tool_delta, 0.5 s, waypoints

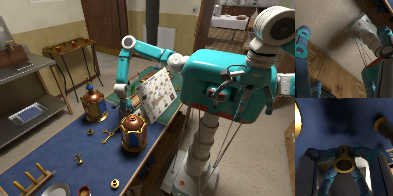R -141 737 817, 13 99 9, 20 -12 97, 29, tips 0 -21 123, 22 0 123, 0 22 123, -21 0 122. L 274 286 354, 0 100 0, -86 0 51, 126, tips 0 73 123, 73 0 123, 0 -73 123, -73 0 123. Base. Camera 1645, 0 60 80, 100 1 0

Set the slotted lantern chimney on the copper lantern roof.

R479498386500500500485t500518491i476500487m500475487r522500489 L500500500500500500500 B500500500
